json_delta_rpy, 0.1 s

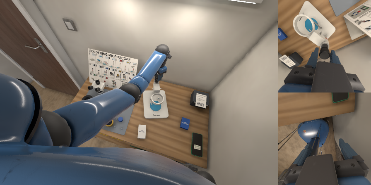R 136 -222 148, 5 0 -100, 0 -100 0, 94. L 659 64 243, 0 0 -100, 66 75 0, 40. Base. Camera 95 21 941, 49 15 -86, 30 -95 0

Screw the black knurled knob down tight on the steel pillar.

{"left": {"grip": 0.24}}
